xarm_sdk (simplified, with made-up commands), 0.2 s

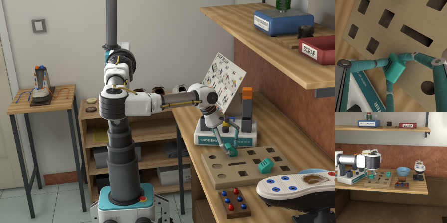R 502 -419 57, 46 4 -89, -88 -8 -47, 31, tips 0 -13 196, 24 10 199, -25 9 199. Base. Camera 203 -1986 888, 2 92 -38, 100 -5 -5
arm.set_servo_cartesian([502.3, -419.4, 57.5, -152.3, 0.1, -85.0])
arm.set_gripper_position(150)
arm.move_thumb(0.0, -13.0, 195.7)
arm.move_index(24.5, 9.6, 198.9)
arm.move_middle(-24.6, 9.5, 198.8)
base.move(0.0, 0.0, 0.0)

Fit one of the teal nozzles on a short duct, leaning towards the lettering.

arm.set_servo_cartesian([502.6, -419.5, 57.7, -152.2, 0.1, -85.0])
arm.set_gripper_position(79)
arm.move_thumb(0.0, -5.0, 193.7)
arm.move_index(-2.1, -1.6, 190.1)
arm.move_middle(1.7, -1.7, 189.9)
